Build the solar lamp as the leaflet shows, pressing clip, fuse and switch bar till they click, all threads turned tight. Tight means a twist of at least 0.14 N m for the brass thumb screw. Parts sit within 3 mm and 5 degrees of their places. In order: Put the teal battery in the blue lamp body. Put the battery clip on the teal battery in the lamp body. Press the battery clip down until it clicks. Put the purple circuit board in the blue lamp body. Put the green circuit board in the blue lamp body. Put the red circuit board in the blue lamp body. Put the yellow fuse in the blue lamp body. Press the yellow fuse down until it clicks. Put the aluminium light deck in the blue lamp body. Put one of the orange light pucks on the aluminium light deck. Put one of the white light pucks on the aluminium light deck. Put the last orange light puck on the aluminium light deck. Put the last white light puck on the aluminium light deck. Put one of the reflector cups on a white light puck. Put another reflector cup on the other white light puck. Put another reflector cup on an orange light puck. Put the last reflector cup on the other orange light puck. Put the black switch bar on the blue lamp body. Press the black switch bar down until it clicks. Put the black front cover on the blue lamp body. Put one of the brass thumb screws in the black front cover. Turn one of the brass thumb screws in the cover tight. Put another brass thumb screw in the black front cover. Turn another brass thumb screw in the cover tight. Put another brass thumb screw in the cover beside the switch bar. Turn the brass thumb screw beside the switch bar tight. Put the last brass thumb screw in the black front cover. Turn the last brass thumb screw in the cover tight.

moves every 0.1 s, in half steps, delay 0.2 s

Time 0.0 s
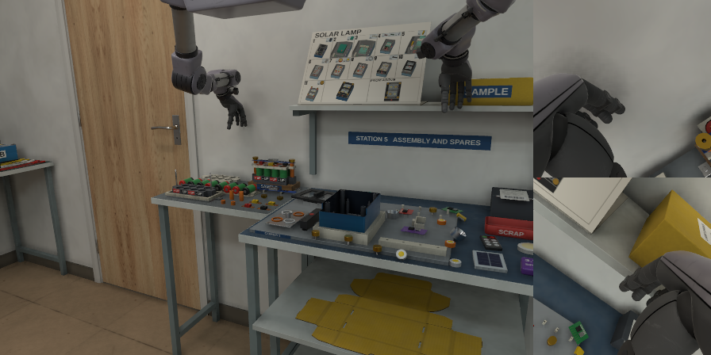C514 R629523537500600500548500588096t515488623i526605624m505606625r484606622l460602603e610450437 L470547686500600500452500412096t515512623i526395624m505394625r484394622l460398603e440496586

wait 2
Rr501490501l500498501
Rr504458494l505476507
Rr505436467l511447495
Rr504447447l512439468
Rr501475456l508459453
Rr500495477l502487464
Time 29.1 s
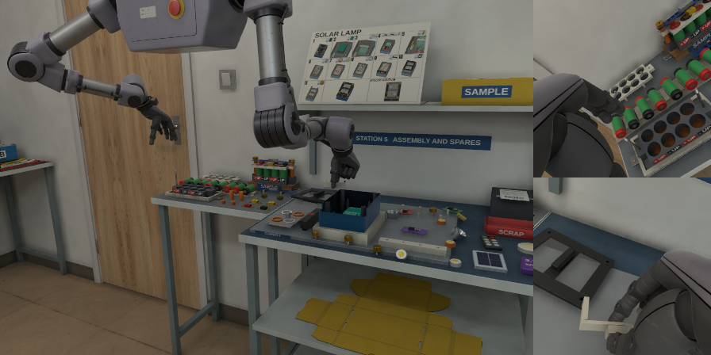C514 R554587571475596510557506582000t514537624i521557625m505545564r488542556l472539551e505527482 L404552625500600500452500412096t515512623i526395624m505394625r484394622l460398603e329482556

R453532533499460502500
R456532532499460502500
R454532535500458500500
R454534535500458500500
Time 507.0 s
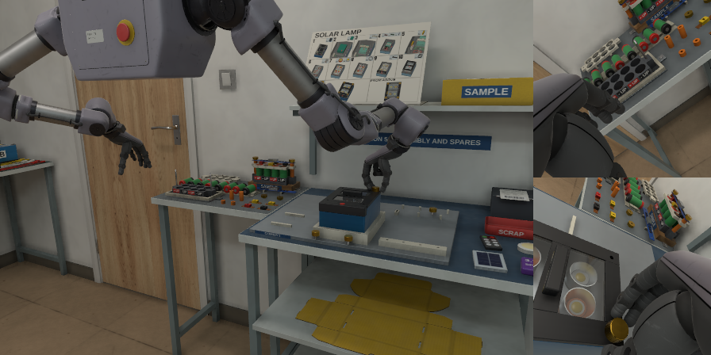C514 R584582544501600500424501565027t515526624i522567625m505568625r489540565l473538559e542524481 L388569583500600500451500413096t515512623i526395624m505394625r484394622l460398603e312500515

R497498501497426501500t500504500
R497498501497452501500t500503500i500501500m500496500
R498498499497486501500t500503500m500496500
R500500496497528501500t500503500
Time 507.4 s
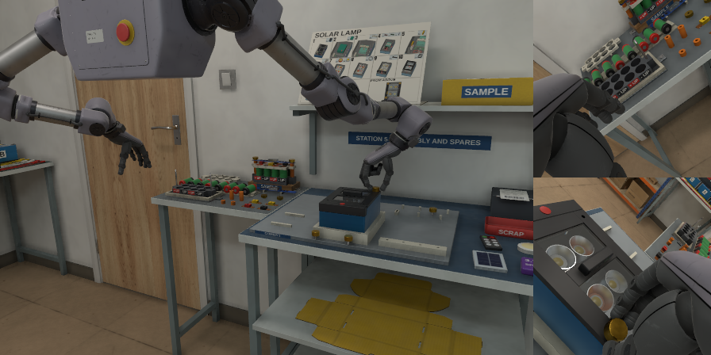C514 R583582545500600501402500520019t515530624i522565625m505563625r489540565l473538559e544510502 L388569584500600500451500413096t515512623i526395624m505394625r484394622l460398603e312500515

R499500497498558499500t500503500
R497500496500568500500t501503499i500497499
R497500496501546503500t501509497i500494499m500495498r500501498l500500498
R498500499501520503500t502515495i499492498m500492496r500500497
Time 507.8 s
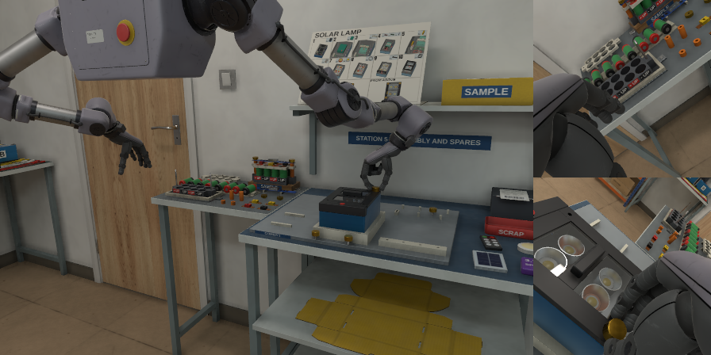C514 R583582544501600500413501549017t515532624i522566625m505562625r489540565l473538559e543520489 L388569583500600500451500413096t515512623i526395624m505394625r484394622l460398603e312500516

Rl500500497
Rt501510497i500496499m500493497r500500497
Rm500494498r500500497l500500498
Rt502510497l500500498
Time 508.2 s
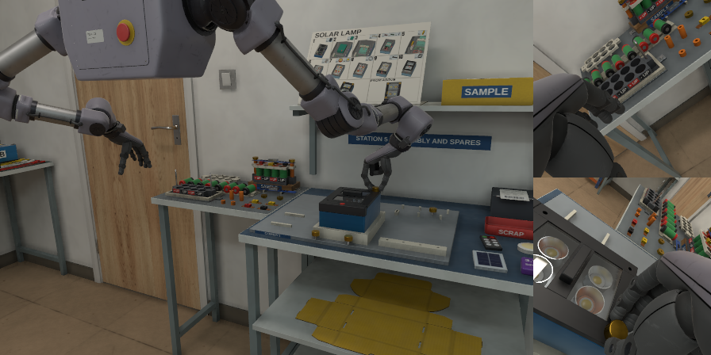C514 R583582544500600500417500556015t515533624i522563625m505561625r489540562l473538557e543522486 L388569583500600500451500413096t515512623i526395624m505394625r484394622l460398603e312500516

Rr500501497l500500498
R497498501
Rr500501497l500501498
hold
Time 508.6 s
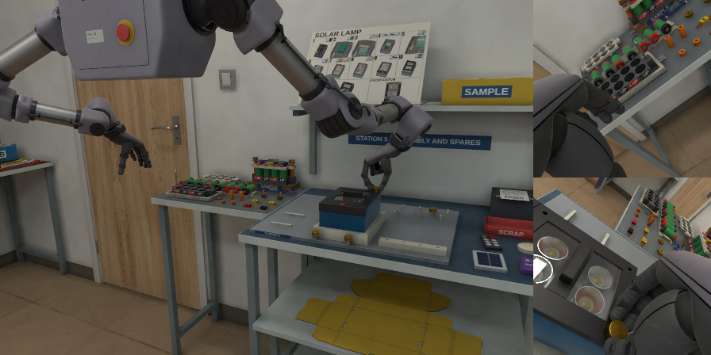C514 R583582544500600500417500556015t515532624i522563625m505561625r488541559l473538554e543522486 L388569583500600500451500413096t515512623i526395624m505394625r484394622l460398603e312500516

Rt502512496m500493497r500501498l500501498
Rt502514496i500495499l500501498
R500500500500524500500t502516495m500492496r500502499
R498500499500568500500i500494498l500501499
R496500498500602500500t502513496i500495498m500493497l500501499
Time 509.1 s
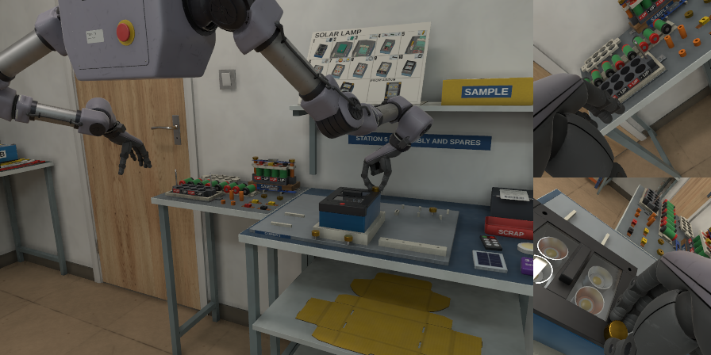C514 R583582544500600500420500560014t515532624i522563625m505561625r488542556l472539552e542523484 L388569584500600500451500413096t515512623i526395624m505394625r484394622l460398603e312500516

R496500498500612500500t501511497i500496499m500494498
R497500501500614500500t502513496i500495499m500492497
R497500501503616499500t503515496i500494499
R497500501503614499500t503516495m500491496
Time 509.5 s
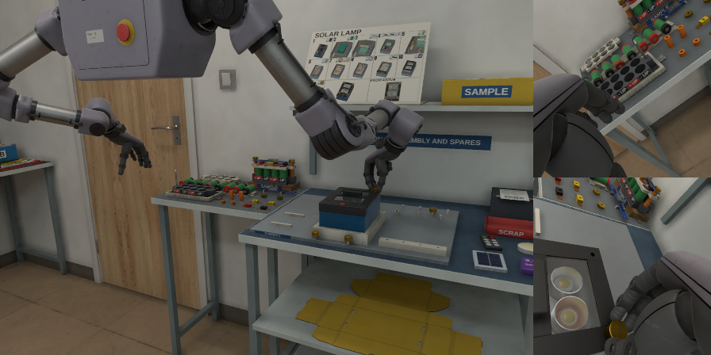C514 R583582544500600499483501599014t514533624i522563625m505561625r488543556l472540551e535533463 L388569583500600500451500413096t515512623i526395624m505394625r484394622l460398603e312499516

R497500501501616498500
R496500503501618498500i499493498
R498500504499614497500
R499500502498614499500
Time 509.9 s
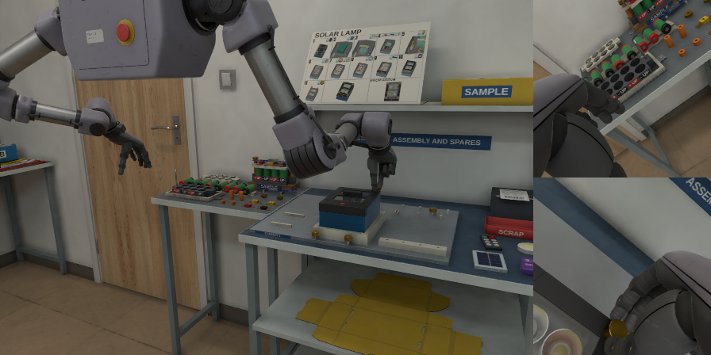C514 R582582544499600500560500580014t515533624i522563625m505561625r488543556l472540551e518541462 L388569583500600500451500413096t515512623i526395624m505394625r484394622l460398603e312500515

R499500502498614499500
R501500503498618499500
R501500503498616499500
R501498503498616499500
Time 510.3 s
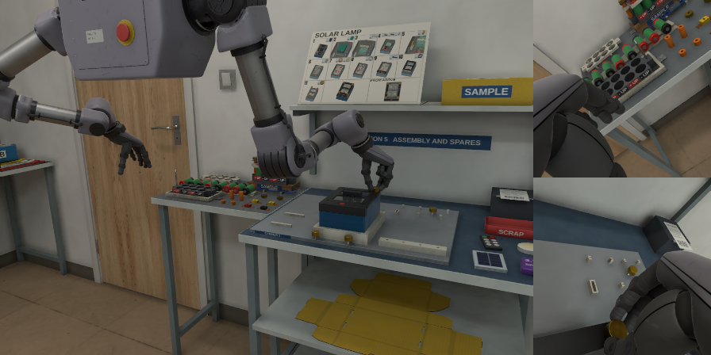C514 R582582545499600501599501512014t515533624i522563625m505561625r488543556l472540551e507543478 L388569583500600500451500413096t515512623i526395624m505394625r484394622l460398603e312500515

R501498503496614500500
R501498503497614501500
R501498503497614501500
R502498501497614501500t501508498i500497499m500496499
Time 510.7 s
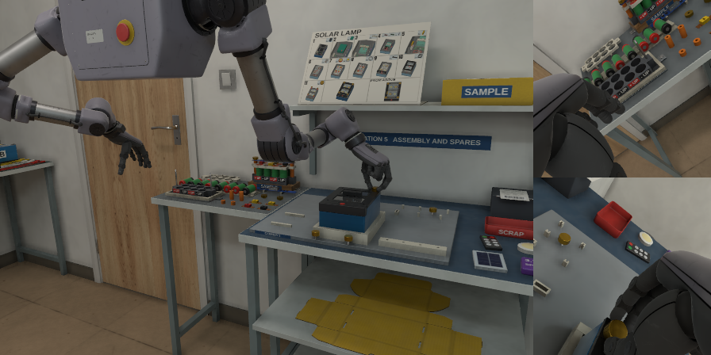C514 R582582545500600501577501436014t515533624i522563625m505561625r488543556l472540551e510535498 L388569583500600500451500413096t515512623i526395624m505394625r484394622l460398603e312500515

R504498502497616501500t501500500i500499500m500499500
R502498501t500499500i500501500m500501500
R500498500497486501500i500501500
R496502498499420502500t500499500i500501500m500500499
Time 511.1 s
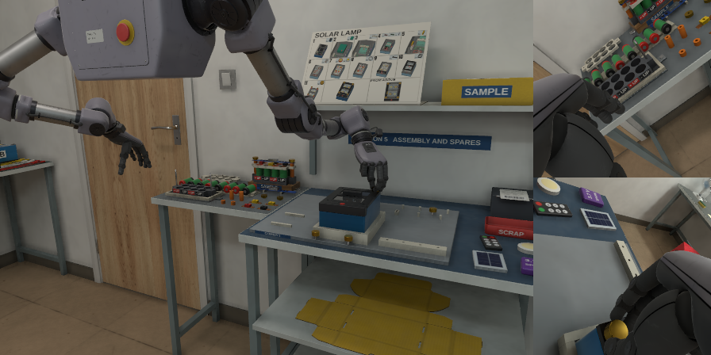C514 R583582545501600501517501401017t515532624i522564625m505563626r488543556l472540551e522520513 L389569584500600500451500413096t515512623i526395624m505394625r484394622l460398603e312500515

R495502497499392502500t500499500i500502500m500500499
R498500499498388499500t500496500i500504500m500503500
R498498499498390499500t500495500m500504500
R498500499500390500500t500496500i500502500
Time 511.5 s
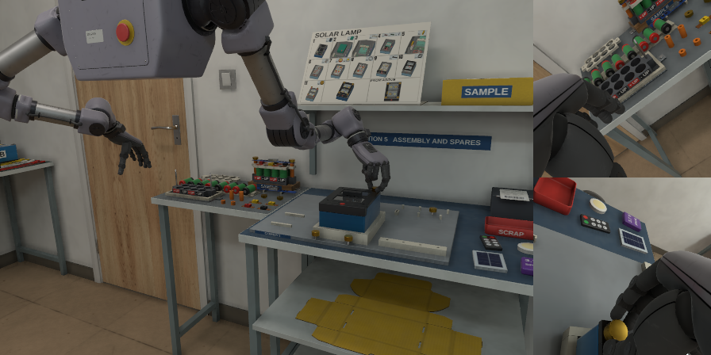C514 R583582545500600501572501431020t515530624i522566625m505564625r488543556l472540551e511534500 L388569583500600500451500413096t515512623i526395624m505394625r484394622l460398603e312500516

R499500497500392500500r500498504l500499504
R499500497501390498500r500499505l501497505
R501500498501390498500r500499505l501498506
R501500498500392500500r500499506l500499505
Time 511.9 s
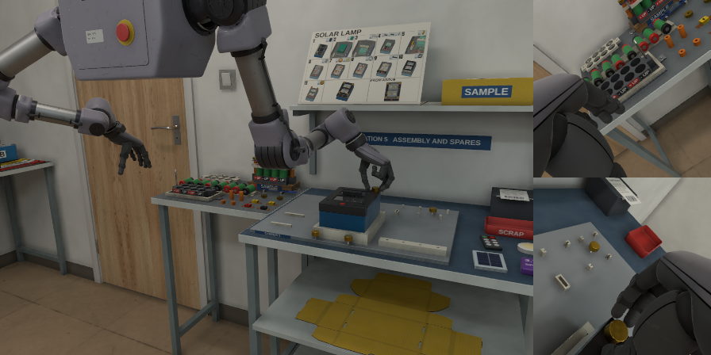C514 R582582545499600500600501501026t515526624i522568625m505567625r488542559l473539554e506542482 L388569584500600500451500413096t515512623i526395624m505394625r484394622l460398603e312499516

R501500498500392500500l500500504
R501500498502388501500r500499504
R501500498502390501500
R503500499502392501500
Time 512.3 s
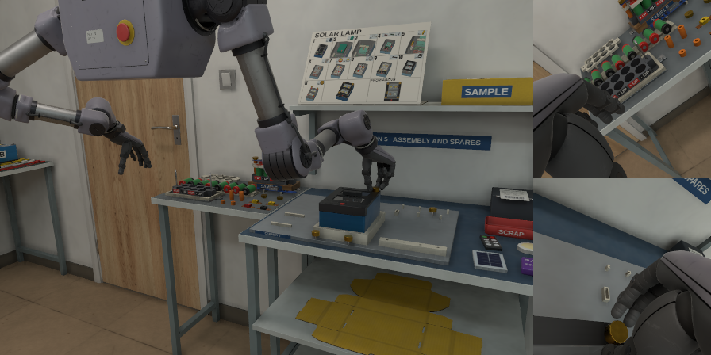C514 R582582544500600499571501571027t515526624i522568625m505567625r489541565l473538559e514543465 L388569583500600500451500413096t515512623i526395624m505394625r484394622l460398603e312499516

R503500499502392501500
R503500499499392502500t500503500i500497500m500497500
R503498499499392502500t500505500i500495500m500496500
R502496501501414503500m500496500
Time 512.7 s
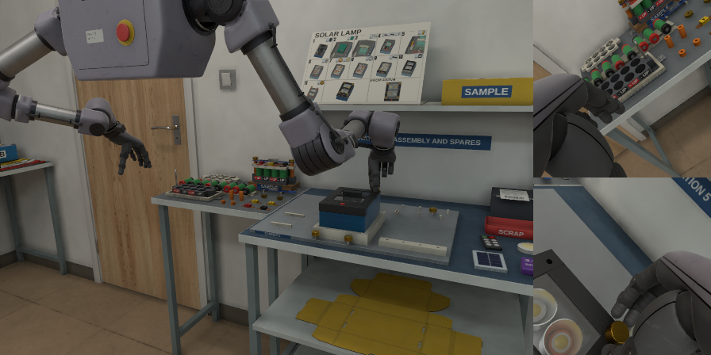C514 R582582544501600499502501600026t515526624i522567625m505567625r489540566l473538559e531535460 L388569583500600500451500413096t515512623i526395624m505394625r484394622l460398603e312499516

R503496499503454504500t500504500i500495500m500496500
R501500498501508503500t500499500i500495500m500496500
R498502499499562502500i500497500m500496500
R498504499500596500500t501504499i500498499m500499499
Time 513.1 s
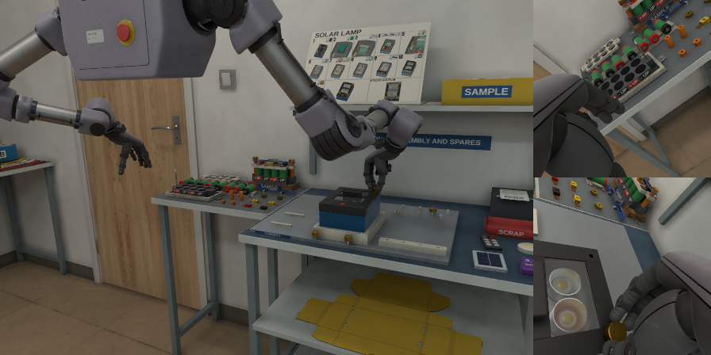C514 R583581544500600500468500595017t515530625i522563626m505562625r489540566l473538559e537531465 L389569584500600500451500413096t515512623i526395624m505394625r484394622l460398603e312500516

R498502499500608500500t501511497i500496498m500497498r500500498l500500498
R500502500500610500500t502517495i499493497m500494497r500500497
R500500500500610500500t502516495i499491497m500491496l500500497
R500500500499610497500r500500497
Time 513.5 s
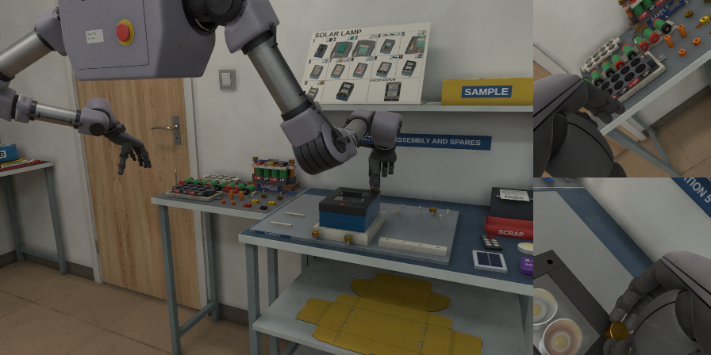C514 R582582544499600500538500593015t515532624i522562625m505563625r489541564l473538558e524539459 L388569583500600500451500413096t515512623i526395624m505394625r484394622l460398603e312500516

R500500500498610499500t502514496r500500497l500500498
R500500500498610499500l500500498
R502500501498610499500r500500497l500500498
R500500500498610499500
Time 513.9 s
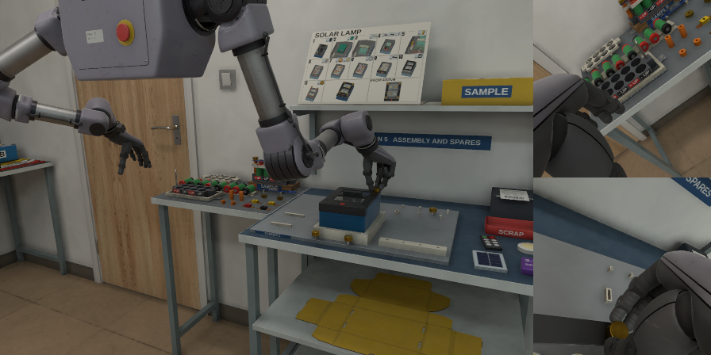C514 R582582545499600501591501541014t515533624i522562625m505562625r489541560l473538555e509544471 L388569584500600500451500413096t515512623i526395624m505394625r484394622l460398603e312500515

R500500500498610499500m500492497r500501497l500501498
R500500500496610500500
R500500500497610501500
R500500500497610501500t501514495r500501499l500501498
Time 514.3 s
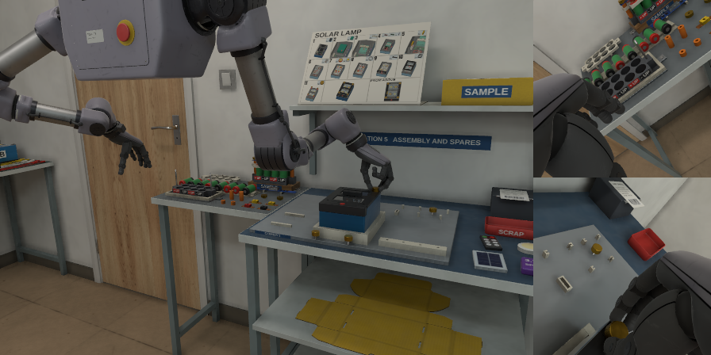C514 R583582545500600501594501465014t515533624i522562625m505562625r488541557l473538553e507540490 L388569584500600500451500413096t515512623i526395624m505394625r484394622l460398603e312500515

R500500500497608501500
R500500500497608501500t500507498i500496499m500496499l500500499
R500498500500606500500t501500500i500499500m500499500r500499500l500499501
R498498499500562500500t500499500i500501500m500501500
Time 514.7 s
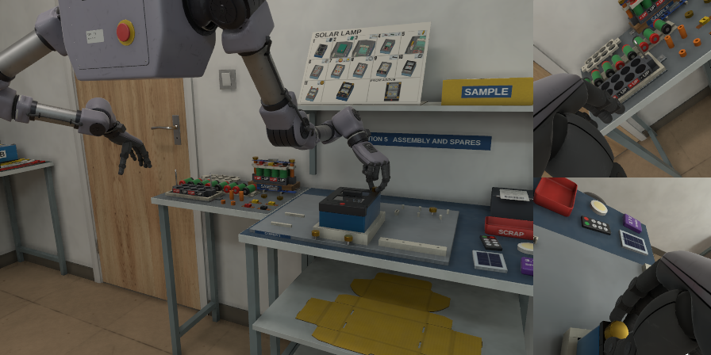C514 R583582545500600500543500410014t515533624i522562625m505562625r488542556l472539551e517527508 L389569584500600500451500413096t515512623i526395624m505394625r484394622l460398603e312500515

R497500501500478500500
R494504499499436502500t500499500i500501500m500500499
R495502497500454500500i500501500m500500499
Rt500496500i500503500m500503500
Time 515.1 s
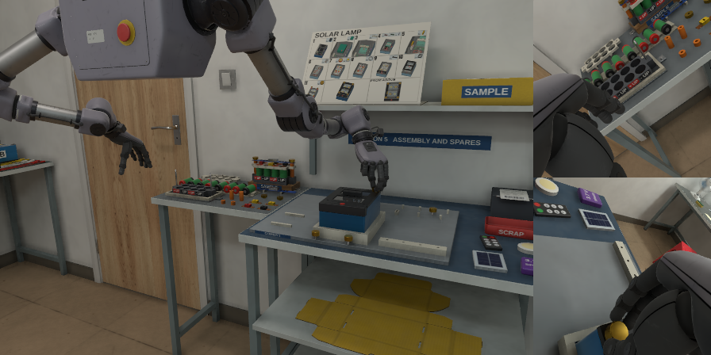C514 R582582545500600500538500408018t515531624i522564625m505564625r488541557l473538552e518525509 L388569583500600500451500413096t515512623i526395624m505394625r484394622l460398603e312500516

Ri500503499
hold
Rt500498500i500501500m500502500r500499504l500500503
Rr500499505l500499505
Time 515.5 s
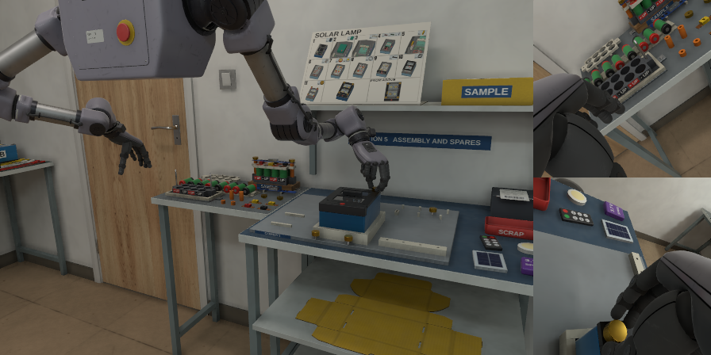C514 R582582545500600500544500410024t515528624i522567625m505566625r488541557l473538552e516527507 L388569583500600500451500413096t515512623i526395624m505394625r484394622l460398603e312500516

R503502499r500499506
Rr500500506l500500504
hold
Rr500500503l500500502
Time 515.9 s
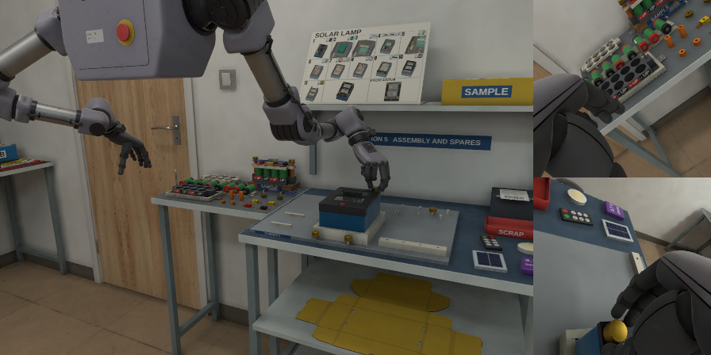C514 R583582545500600500544500410026t515527624i522568625m505568625r489540563l473537558e516527507 L388569583500600500451500413096t515512623i526395624m505394625r484394622l460398603e312500516

hold
R500500500500492500500
R500500500500454500500t500499500
R498502499500414500500
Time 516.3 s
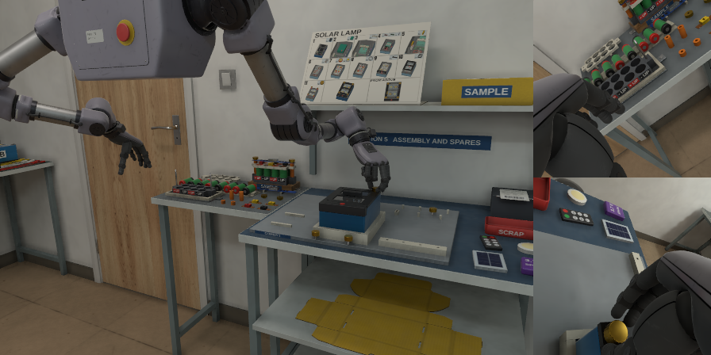C514 R583582545500600501546500411026t515527624i522567625m505568625r489540566l473537559e516528507 L388569584500600500451500413096t515512623i526395624m505394625r484394622l460398603e312500516

R495502497500390500500
R496500498498386499500
R501498498501386498500
R501500498501384498500
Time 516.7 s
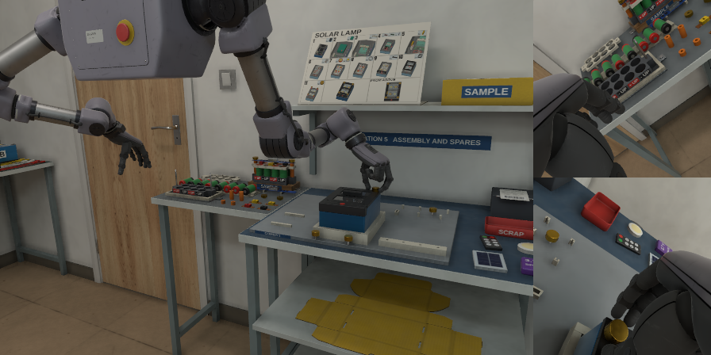C514 R582582545499600500592501460027t515526624i522567625m505568625r489540566l473537559e508539492 L388569583500600500451500413096t515512623i526395624m505394625r484394622l460398603e312500516

R500500496500384500500
R499500497500384500500
R500498500502382501500
R501498498502384501500
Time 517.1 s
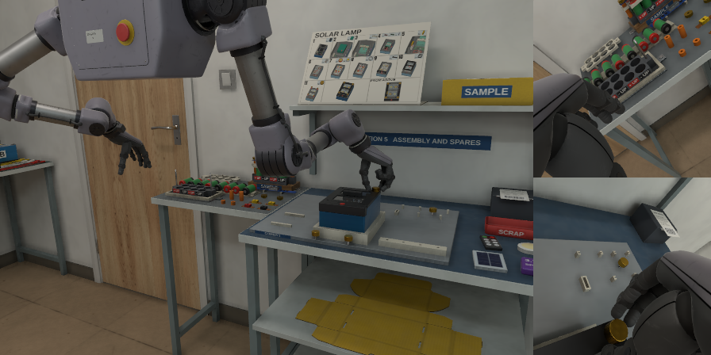C514 R582582544500600499592501539027t515526624i522567625m505568625r489540566l473537559e509544473 L388569583500600500451500413096t515512623i526395624m505394625r484394622l460398603e312499516

R501498498502384501500
R500500500502384501500
R502498501504384502500
R503498499503386504500
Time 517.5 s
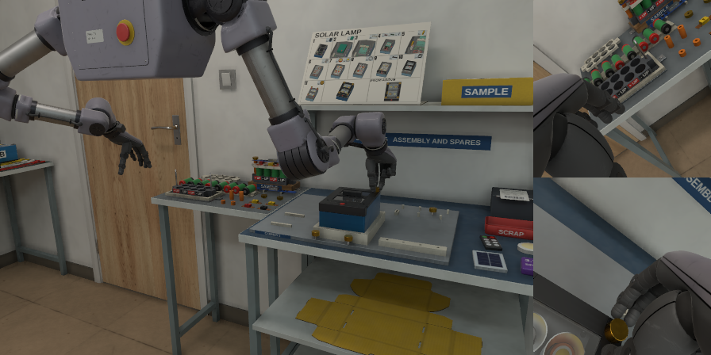C514 R582582544501600498534501594027t515526624i522567625m505568625r489540566l473537559e524539460 L388569583500600500451500413096t515512623i526395624m505394625r484394622l460398603e312499516

R505498498501384503500
R501500498501384503500
R496502498499384502500
R498502499499388502500
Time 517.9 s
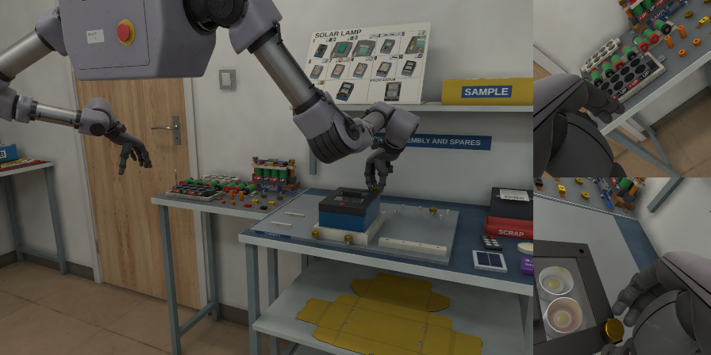C514 R583582544501600499456501590028t515526624i522569625m505568625r489540566l473537559e538530468 L389569584500600500451500413096t515512623i526395624m505394625r484394622l460398603e312500516

R499500502499398502500i500499500
R500500500499414502500
R498500499497426501500
R498498499497452501500
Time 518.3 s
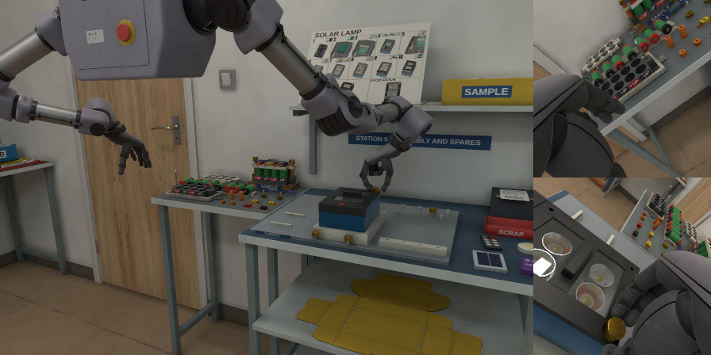C514 R583582544501600501408500539027t515526624i522567625m505568625r489540566l473537559e543517493 L388569584500600500451500413096t515512623i526395624m505394625r484394622l460398603e312500515

R497498501497480501500i500501500
hold
R500500500
hold
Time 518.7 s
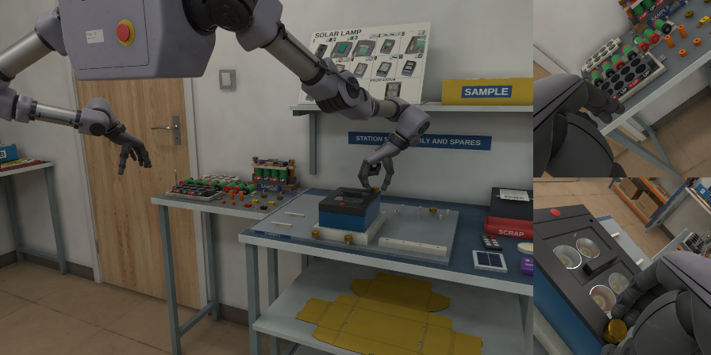C514 R583582544500600500402500519027t515526624i522568625m505568625r489540566l473537559e545509503 L388569583500600500451500413096t515512623i526395624m505394625r484394622l460398603e312500515

hold
R499500497
Ri500499500m500499500
R499500497t500504500i500496500m500495500
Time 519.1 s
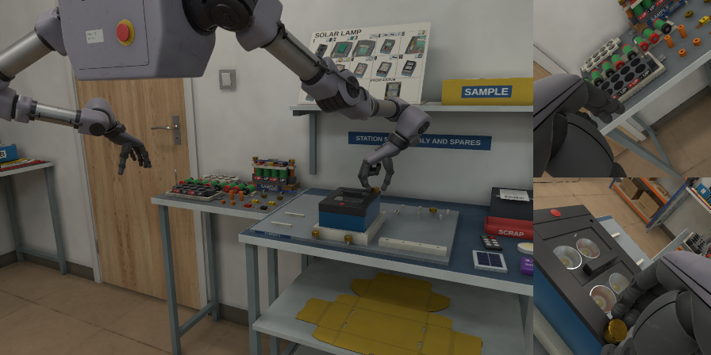C514 R583582544500600500402500519027t515526624i522568625m505568625r489540566l473537559e545509503 L388569583500600500451500413096t515512623i526395624m505394625r484394622l460398603e312500516

hold
Ri500496500m500495500
Rt500503500i500496500m500495500
Rt500503500i500495500m500495500
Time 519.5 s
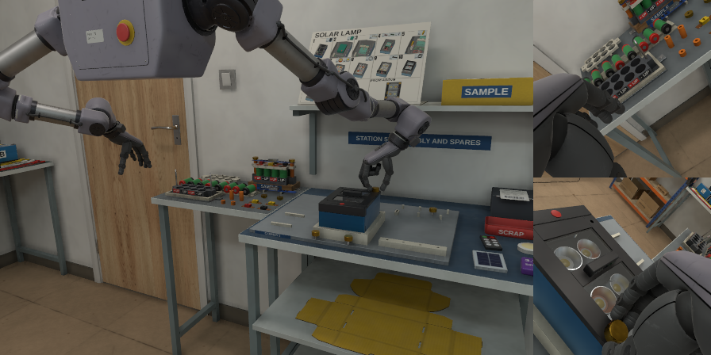C514 R583582544500600500402500519020t515529624i522564625m505564625r489540566l473537559e544510502 L388569583500600500451500413096t515512623i526395624m505394625r484394622l460398603e312500516

Ri500501500m500501500
Rt500499500i500499499m500499499
Rt501510497i499494498m500493497r500500499l500500499
Rt502521492i499487496m500487495r500500497l500500497
Rt503529488i499484495m500484493
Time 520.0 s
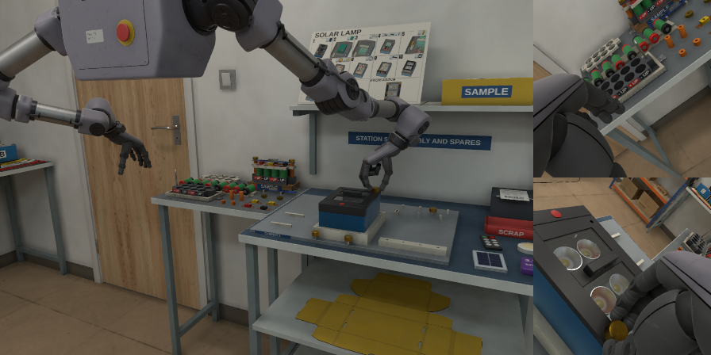C514 R583582544500600500402500519017t515531624i522563625m505562625r489540566l473537559e544510502 L388569583500600500451500413096t515512623i526395624m505394625r484394622l460398603e312500516

Rr500500497
R500498500500502500500i499485495r500500497l500500498
R500498500500512500500l500500498
R500498500500522500500r500500497l500500498
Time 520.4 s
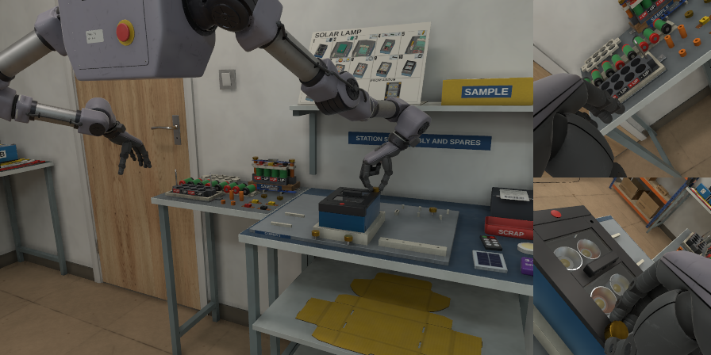C514 R583582544500600500402500519013t515533623i522561625m505561625r489540562l473537556e544510502 L388569583500600500451500413096t515512623i526395624m505394625r484394622l460398603e312500516

R501498498500522500500r500501497l500500498
R502500501500516500500
R502500501500512500500r500501498l500501498
R500500500501510498500
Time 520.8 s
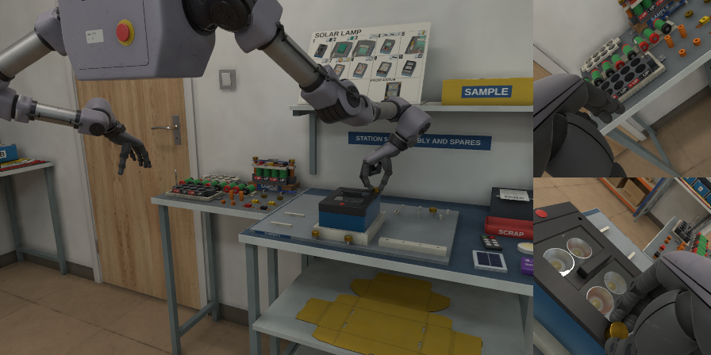C514 R583582544499600500405500532013t514533623i522561625m505561625r488541558l473538554e544515496 L388569583500600500451500413096t515512623i526395624m505394625r484394622l460398603e312500516

R500498500501510498500r500501498l500501498
R500498500500512500500
R500498500500518500500
R500498500500526500500t505527489r500501499l500501499
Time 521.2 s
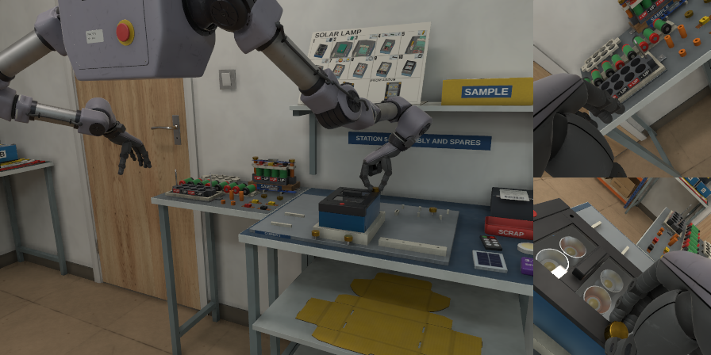C514 R583582544500600500408500539013t514533623i522561625m505561625r488542556l473539552e543518492 L388569583500600500451500413096t515512623i526395624m505394625r484394622l460398603e312500516

R500498500500526500500
R503500499500524500500
R501498498500520500500
R500498500500520500500
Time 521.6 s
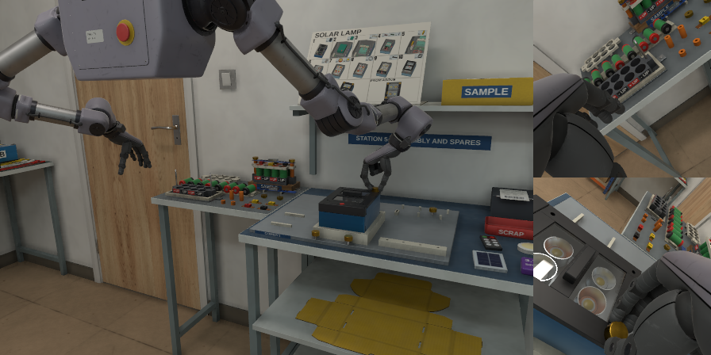C514 R583582544500600500416500554013t515533624i522561625m505561625r488543556l472539551e542522486 L388569583500600500451500413096t515512623i526395624m505394625r484394622l460398603e312500516

R500500500500522500500
R501498498500524500500
R501500498500536500500
R501500498500552500500
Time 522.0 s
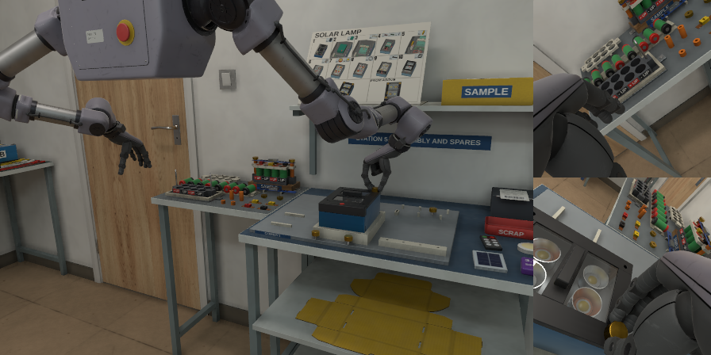C514 R582582544500600500425500567013t515533624i522561625m505561625r488543555l472540551e542524480 L388569583500600500451500413096t515512623i526395624m505394625r484394622l460398603e312500516

R500500500500560500500
R498500499500562500500
R498500499501564498500
R498500499501564498500
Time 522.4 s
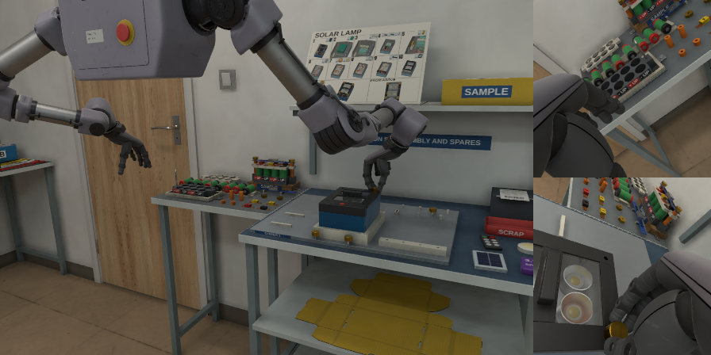C514 R582582544499600499456500590013t515533624i522561625m505561625r488543555l472540551e538530468 L388569583500600500451500413096t515512623i526395624m505394625r484394622l460398603e312500516

R500500500500562500500
R500500500500562500500
R500500500500560500500
R500500500500562500500
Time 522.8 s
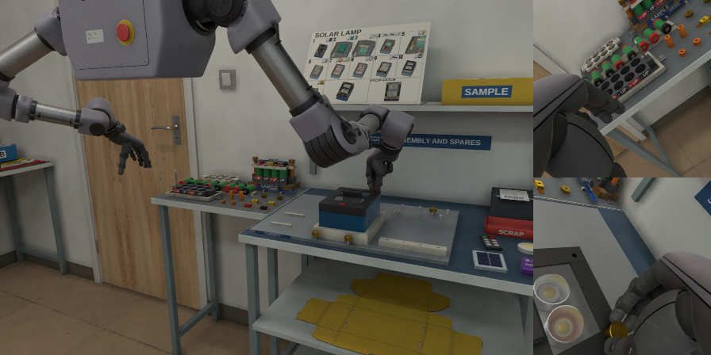C514 R582582544500600500500500600013t515533624i522561625m505561625r488543555l472540551e532535459 L388569583500600500451500413096t515512623i526395624m505394625r484394622l460398603e312500516

R500500500500562500500
R498498499498564499500
R500498500498564499500
R500500500498562499500
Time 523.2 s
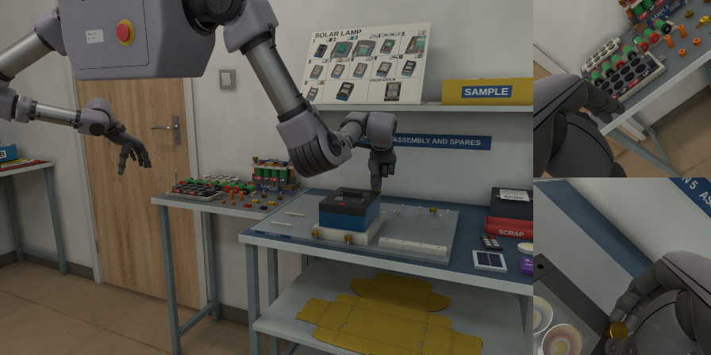C514 R582582544499600500542500591013t514533623i522561625m505561625r488543555l472540551e522539459 L388569583500600500451500413096t515512623i526395624m505394625r484394622l460398603e312500515

R500500500498562499500
R501500498500476500500
Rt509527489m500484492l500501500
hold
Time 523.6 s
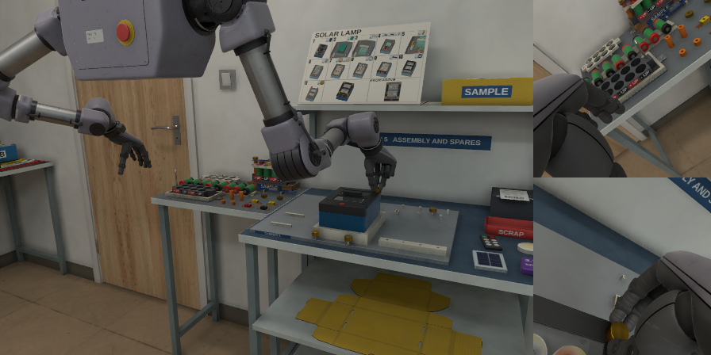C514 R582582545499600500563500578013t512533623i522560625m505561625r488543555l472540551e517542462 L388569584500600500451500413096t515512623i526395624m505394625r484394622l460398603e312500516

hold
hold
hold
hold
